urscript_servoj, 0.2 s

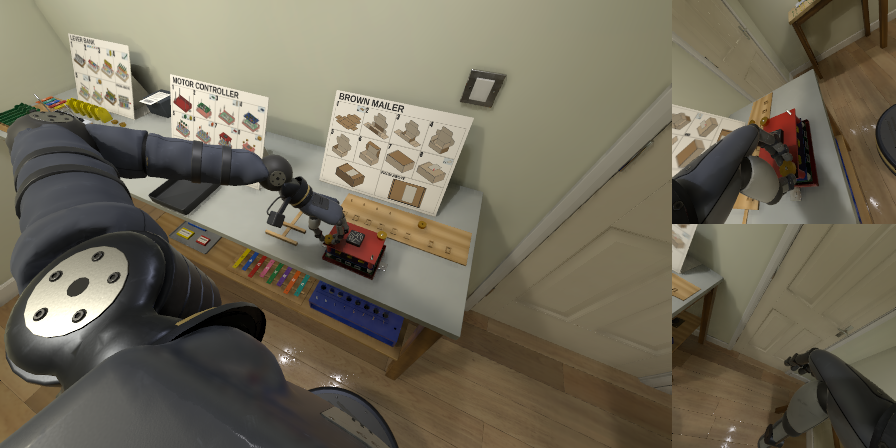R joints -9 64 54 127 79 -105 16, 357 -452 331, 0 0 -100, 100 0 0, 96, tips 15 -12 123, 21 106 124, 4 106 125, -13 107 122, -28 104 102. L joints 96 86 -122 119 97 -33 -33, 404 307 95, 1 0 -100, -57 82 -1, 16, tips 15 -32 124, 23 -63 125, 7 -64 125, -10 -43 56, -22 -42 51. Torso joints 738. Base. Head 38 50. Camera 110 47 624, 50 40 -77, 62 -78 0
servoj([-0.1511, 1.1219, 0.9419, 2.2156, 1.3749, -1.8266, 0.2737]) # right
rq_move(0) # right
set_thumb([0.015, -0.012, 0.123]) # right
set_index([0.021, 0.106, 0.124]) # right
set_middle([0.004, 0.106, 0.125]) # right
set_ring([-0.013, 0.107, 0.122]) # right
set_little([-0.028, 0.104, 0.102]) # right
servoj([1.6768, 1.4943, -2.1246, 2.0828, 1.6971, -0.5805, -0.5699]) # left
rq_move(212) # left
set_thumb([0.015, -0.032, 0.124]) # left
set_index([0.023, -0.063, 0.125]) # left
set_middle([0.007, -0.064, 0.125]) # left
set_ring([-0.010, -0.043, 0.056]) # left
set_little([-0.022, -0.042, 0.051]) # left
set_torso([0.738])
set_base([0.000, 0.000, 0.0000])
set_head([0.6698, 0.8801])

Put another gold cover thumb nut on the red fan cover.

servoj([-0.1522, 1.1253, 0.9421, 2.2148, 1.3768, -1.8253, 0.2756]) # right
servoj([1.6206, 1.4240, -2.0460, 1.9608, 2.0226, -0.7424, -1.0867]) # left
rq_move(252) # left
set_thumb([0.018, -0.062, 0.111]) # left
set_index([0.021, -0.048, 0.119]) # left
set_middle([0.006, -0.049, 0.118]) # left
set_ring([-0.010, -0.044, 0.056]) # left
set_little([-0.022, -0.042, 0.050]) # left
set_base([0.000, 0.000, 0.0003])
set_head([0.6670, 0.8802])
